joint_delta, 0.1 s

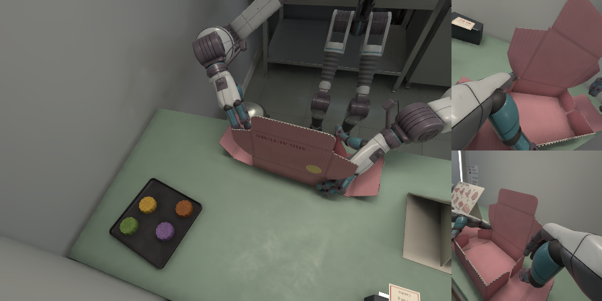R joints 57 47 -6 107 72 -70 9, 756 -320 1009, 13 41 -90, 92 29 26, 34, tips 21 33 153, 30 86 154, 6 88 154. L joints 104 41 -88 100 77 -29 80, 773 -63 929, -20 -80 -56, -97 9 22, 119, tips 21 44 130, 30 -159 131, 5 -161 131. Torso joints 413. Base. Camera 1261 -119 1654, -49 -29 -82, -32 94 -14

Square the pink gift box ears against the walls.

R499509533436625491275487t500505500i500490500m500490500 L497500499501489505504500t498499500i500502502m501501500 B500500500
